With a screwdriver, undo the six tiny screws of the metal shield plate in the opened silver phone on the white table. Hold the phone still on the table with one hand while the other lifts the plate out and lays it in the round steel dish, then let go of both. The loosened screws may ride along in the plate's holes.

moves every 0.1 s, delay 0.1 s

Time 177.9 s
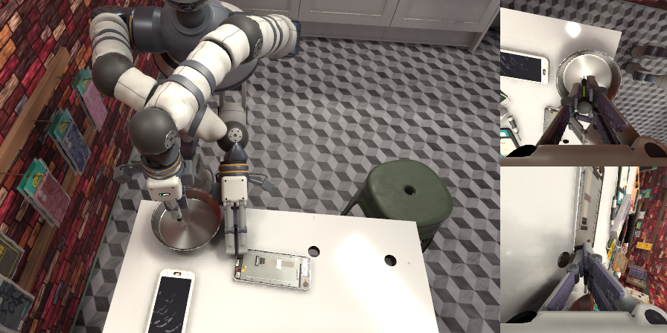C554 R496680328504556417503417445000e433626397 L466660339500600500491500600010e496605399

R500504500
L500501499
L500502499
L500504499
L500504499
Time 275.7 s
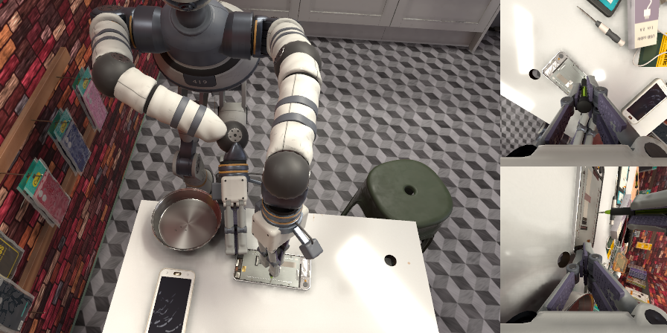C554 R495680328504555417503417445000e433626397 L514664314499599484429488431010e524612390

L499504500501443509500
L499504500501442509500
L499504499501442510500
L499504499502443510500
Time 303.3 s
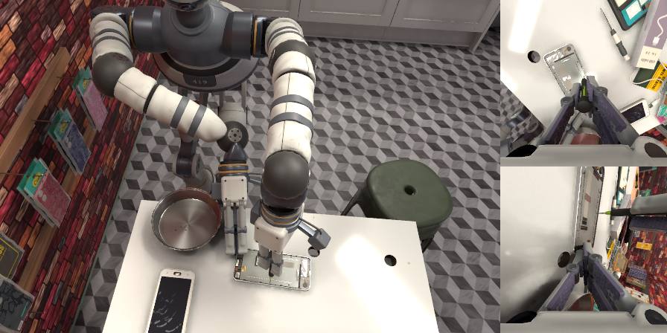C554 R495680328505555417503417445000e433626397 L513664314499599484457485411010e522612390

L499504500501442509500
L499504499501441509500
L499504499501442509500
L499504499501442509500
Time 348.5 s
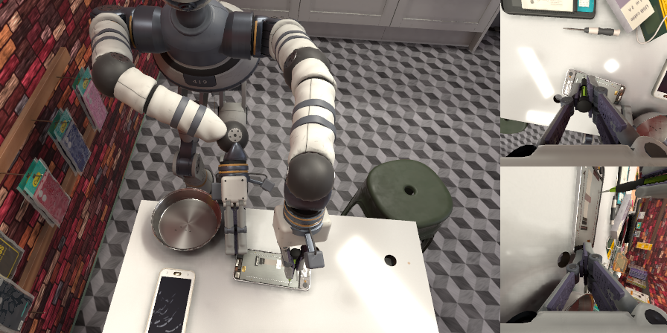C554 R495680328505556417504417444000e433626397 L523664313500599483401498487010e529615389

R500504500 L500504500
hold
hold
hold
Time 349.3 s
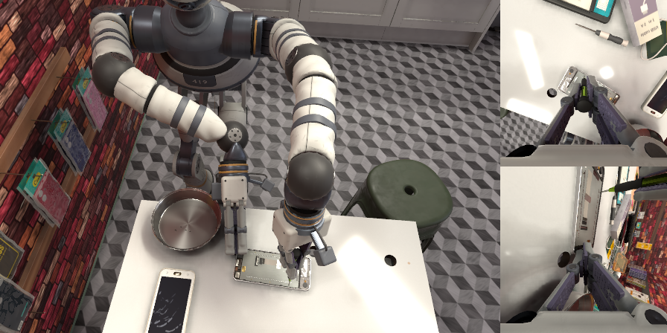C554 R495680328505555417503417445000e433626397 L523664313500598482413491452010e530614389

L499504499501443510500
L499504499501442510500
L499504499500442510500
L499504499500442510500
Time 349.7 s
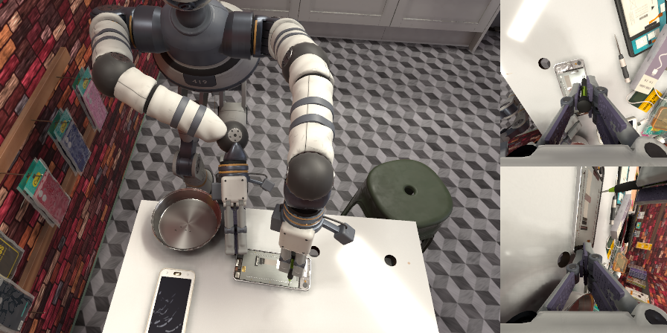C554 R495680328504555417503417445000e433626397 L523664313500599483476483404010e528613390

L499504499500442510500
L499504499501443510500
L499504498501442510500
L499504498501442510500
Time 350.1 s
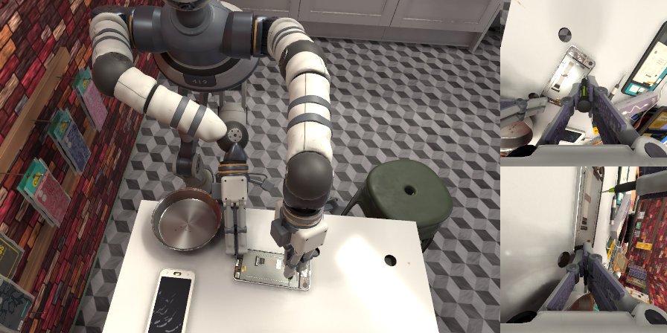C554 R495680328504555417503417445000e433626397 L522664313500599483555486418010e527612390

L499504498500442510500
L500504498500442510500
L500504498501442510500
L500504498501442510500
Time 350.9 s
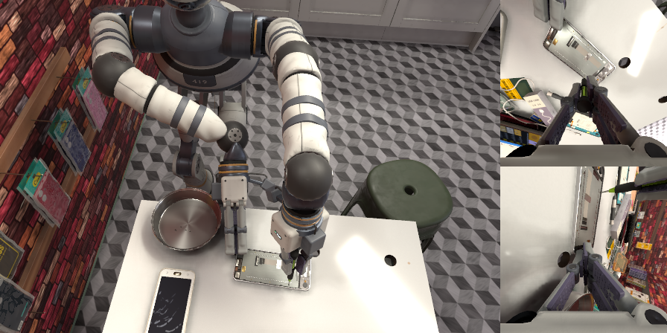C554 R495680328505555417503417445000e433626397 L522664312500598482579511560010e523612390

L501505499501442510500
L501505499501442510500
L501505499501442510500
L500505500501441510500
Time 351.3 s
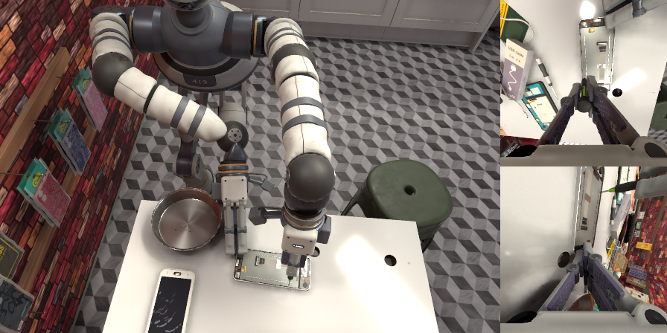C554 R495680328504555417503417445000e433626397 L522664312500598483510517598010e522614389

L501505500501442510500
L501505500501442510500
L500505500501442510500
L500504500501445509500
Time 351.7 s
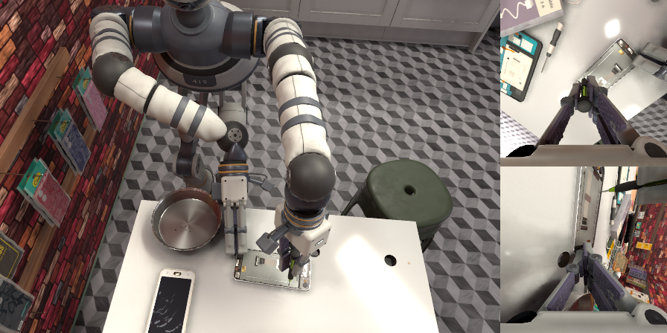C554 R495680328504555417503417445000e433626397 L523664312500598482433513573010e521613389

L500502500501465506500
L500499500501488502500
L500499499500519497500
R500503500 L500499499500542493500
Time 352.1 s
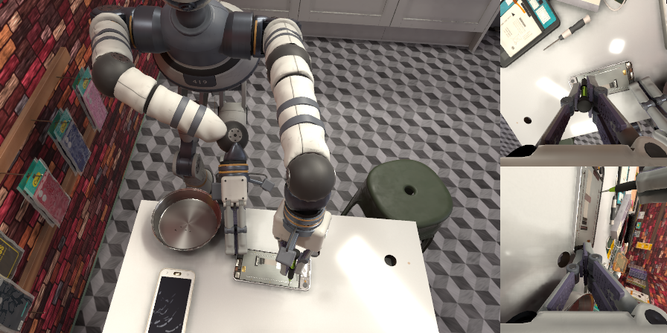C554 R495680328504555417503417445000e433626397 L523664312500599483411508545010e520614389

L499500499500554491500
L499500499500556490500
L499500499500557490500
L499500500500557490500
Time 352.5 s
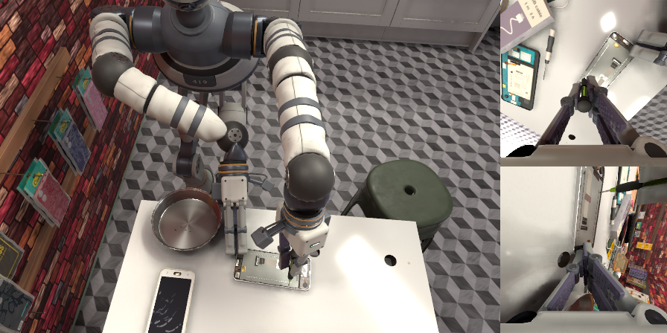C554 R495680328504556417504417444000e433626397 L522663312500599483467516593010e521614389

L499501500500557490500
R500504500 L500500500500557490500
L500500500501557490500
L499500500501557491500
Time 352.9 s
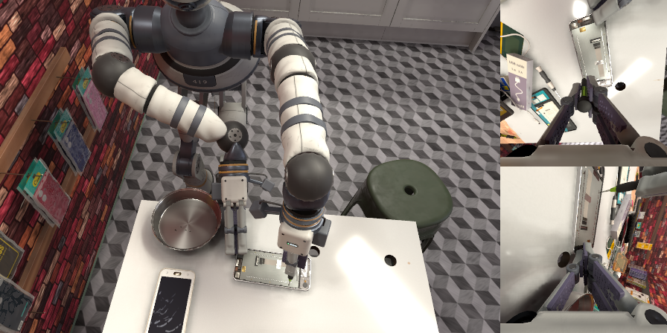C554 R495680328504556417504417445000e433626397 L522663312500599483547515587010e522614389

L499501500500557491500
L500501500500556491500
L500500500500557490500
L500501500500557490500
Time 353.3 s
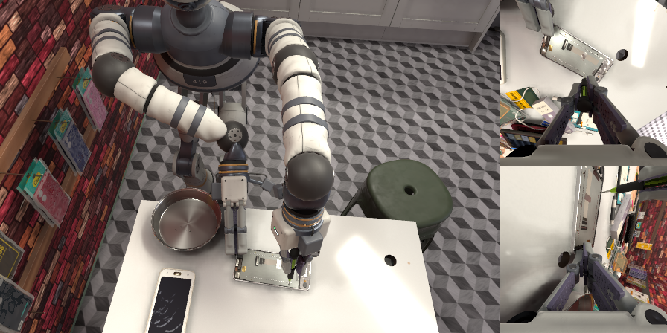C554 R495680328505555417504417445000e433626397 L522663312500599483596505526010e523614389

L500501501500557490500
R501503500 L500500501500556490500
L500500500500556490500
L500500500500556491500e509501500
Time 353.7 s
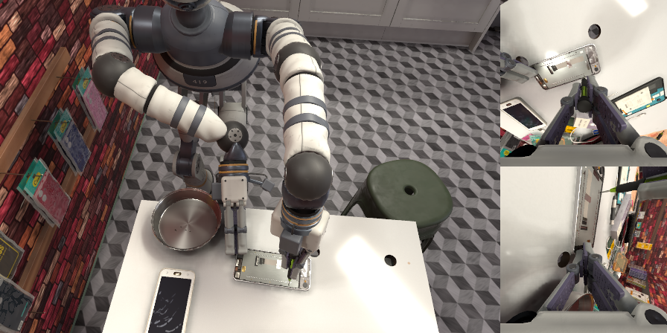C554 R495680328504556417504417444000e433626397 L522663313500599483579489439010e524613390

R500504500 L501501500500557491500
L501500500500557491500
R500503500 L501500500500556490500
L501500500500556490500
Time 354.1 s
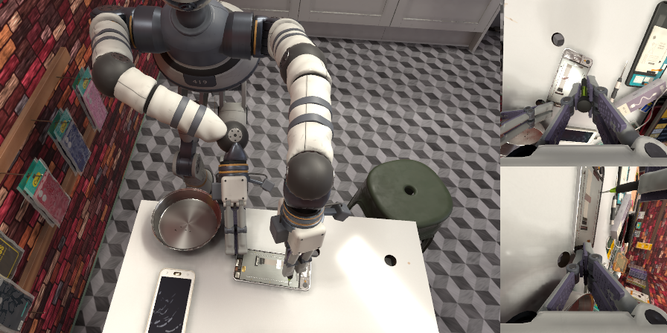C554 R495680328504555417504417445000e433626397 L522663313500599483519484403010e527613389

L501501499500557490500
L501501499500556491500
L500500499500556491500
L500500499500557490500
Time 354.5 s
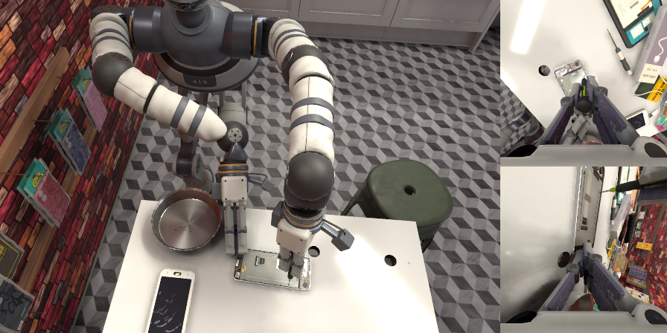C554 R495680328504556417504417444000e433626397 L523663313500599483442486420010e528614389

L500501499500557490500
L501501499500553491500
L501502499500535494500
L500503499
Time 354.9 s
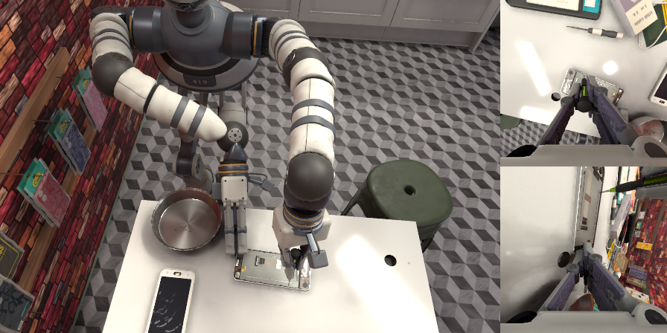C554 R495680328504556417504417444000e433626397 L523664313500599483401498486010e529615389

L500504500500502500500
L500504500
R501504500
hold
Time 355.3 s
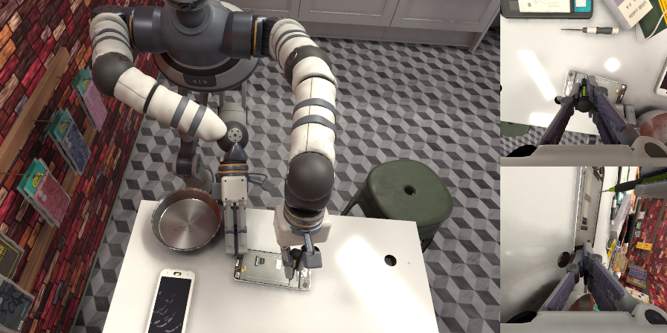C554 R495680328504556417504417445000e433626397 L523664313500599483401498488010e529614389

hold
L499504500500477504500
L499504500500455508500
L499504500501443510500
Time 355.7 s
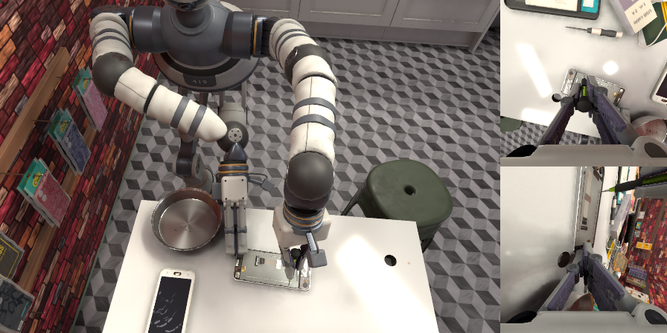C554 R495680328504555417504417445000e433626397 L523664313500598482405495469010e529614389

L499504499501443510500
L499504500501443510500
L499504500500443510500
L498504499500441510500
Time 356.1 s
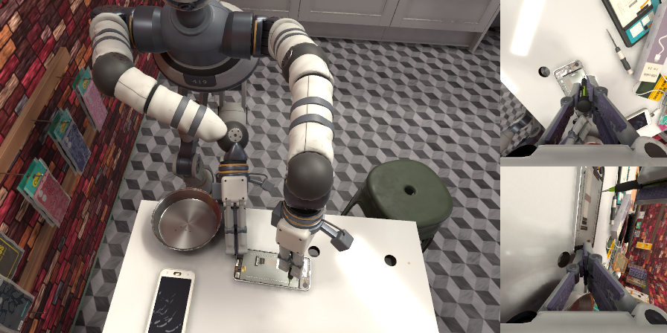C554 R495680328504555417504417445000e433626397 L523664313500599483457485411010e528613390

L498504499501442510500
L498504499500442511500
L499504499500442511500
L499504498500442511500
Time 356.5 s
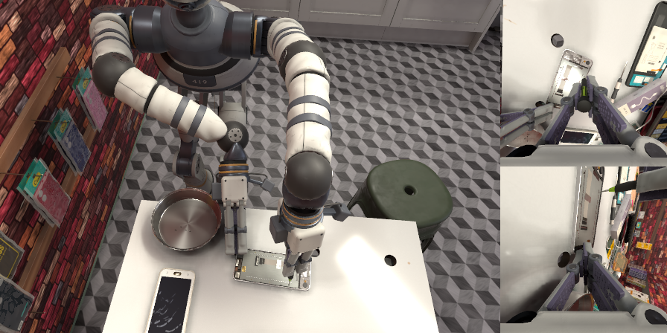C554 R495680328504555417504417445000e433626397 L522664313500598482538484409010e527612390

L499504498501442510500
L499504498500442510500
L499504498500442510500
L500504498500442510500
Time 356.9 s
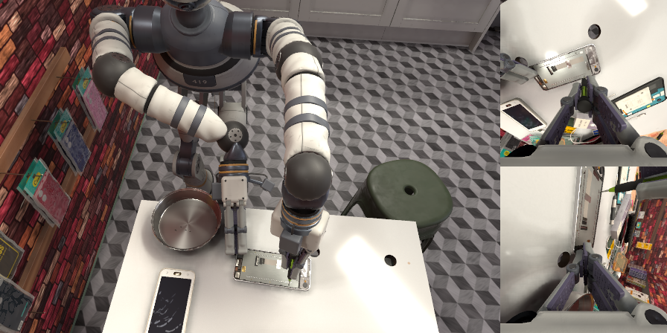C554 R495680328504555417503417445000e433626397 L522664313500598483594494465010e525612390

L500504498500442510500
L500504498500442510500
L501504498500443510500
L501504498500442510500
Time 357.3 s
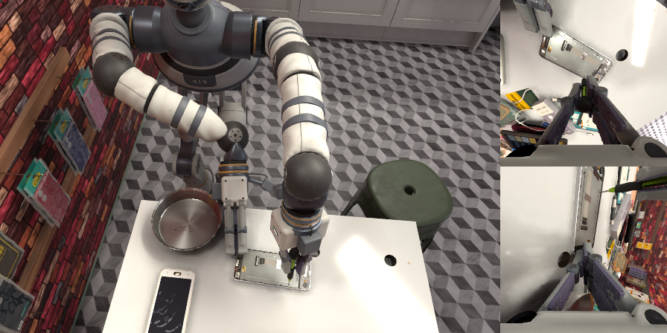C554 R495680328504555417503417445000e433626397 L522664312500598483590507544010e523613390

L501504498500441510500
L501504498501442510500
L501504499501442510500
L501505499500443510500
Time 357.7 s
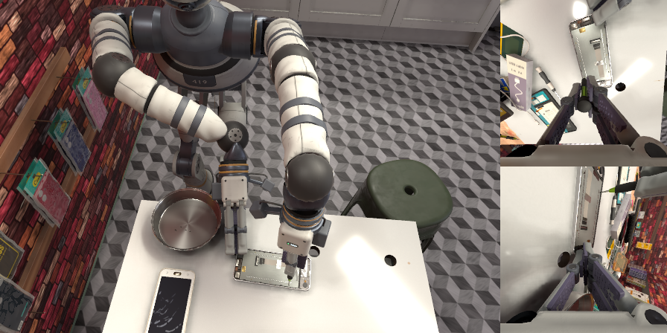C554 R495680328504555417503417445000e433626397 L522664312500599483528516595010e522614389

L501505500500442509500
L501505500501442510500
L501504500501442510500
L501505500501442510500
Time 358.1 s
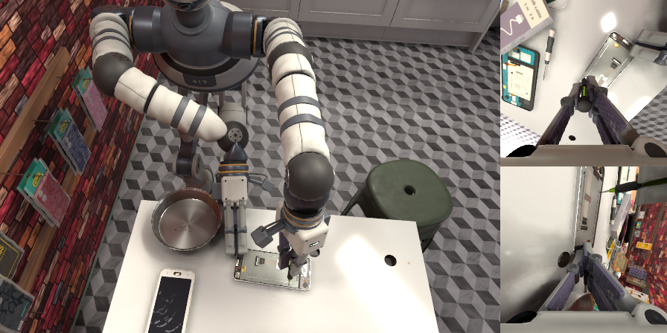C554 R495680328504555417503417445000e433626397 L523664312500598482449515585010e521613389

L501504500501446509500
L501501500501465506500
L500499500501488502500
L500499500501519496500
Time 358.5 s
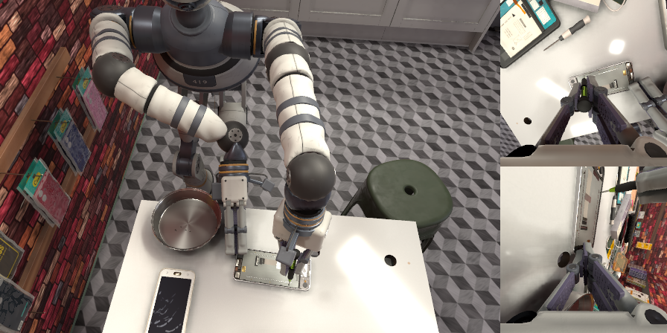C554 R495680328504555417504417445000e433626397 L523664312500599483409507541010e520613389

R500503500 L500499499500542492500
L500500499500554491500
L499500499500556491500
L499500499500556491500
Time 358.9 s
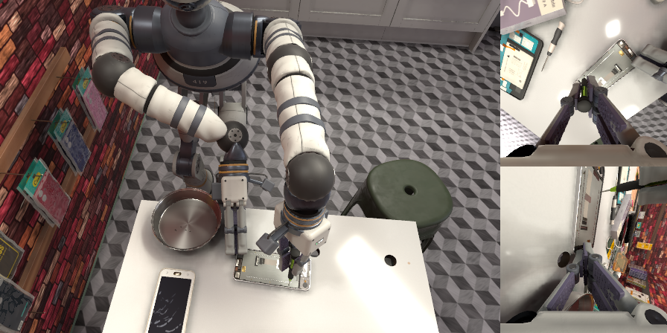C554 R495680328504556417504417444000e433626397 L523663312500599483448515584010e520614389

L499500499500557490500
R500504500 L500501500500557490500
L499501500500557490500
L499500500501557490500
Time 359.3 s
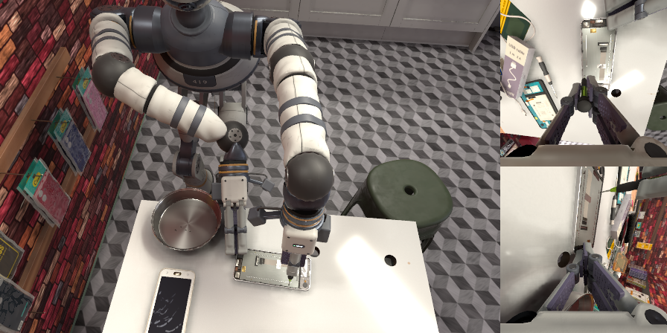C554 R495680328504556417503417445000e433626397 L522663312500598483527517595010e521614389

L499500500501557490500
L500501500500557490500
R500503500 L500501500500557491500
L500500500500556491500
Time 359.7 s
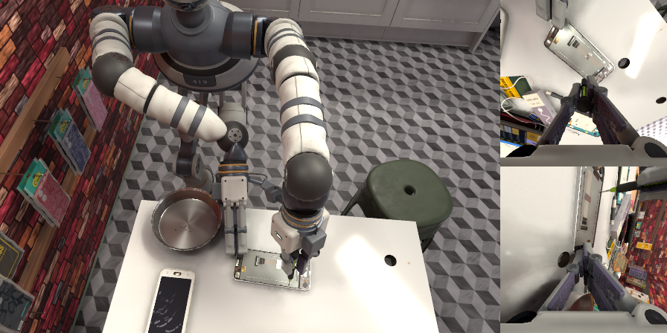C554 R495680328504555417503417445000e433626397 L522663312500599483589508545010e522614389

L500500500500556490500
L500500501500556490500
L500500501500557490500
R500504500 L500500500500557490500
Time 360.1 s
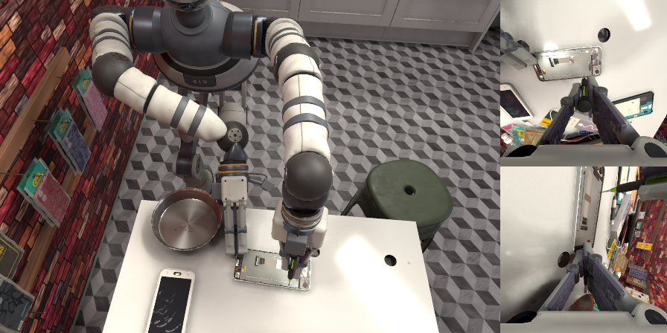C554 R495680328504556417504417444000e433626397 L522663313500599483594494468010e524613389

L500500500500557490500
L500501500500557490500
L501501500500558490500
L501500500500557491500
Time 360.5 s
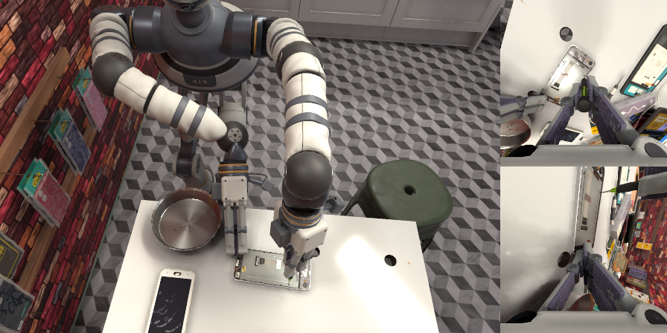C554 R495680328504555417504417445000e433626397 L522663313500599483540484410010e525612390

L501500500500557491500
R500503500 L501501499500557490500
L500501499500557490500
L500500499500556490500
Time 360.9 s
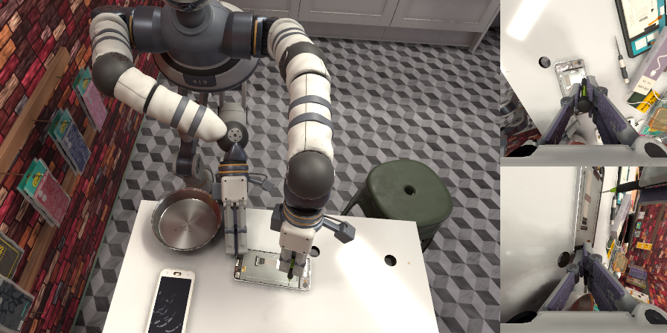C554 R495680328504556417504417445000e433626397 L522663313500599483459484410010e527613390

L501500499500556490500
L501501499500557490500
L501501499500553491500
L500502499500535494500
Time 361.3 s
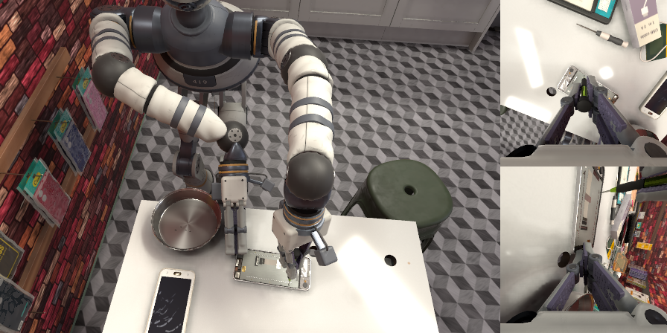C554 R495680328504556417504417444000e433626397 L523663313500599483406494467010e527614389

L500503500500514498500
L500504500
L500504500
R500504500
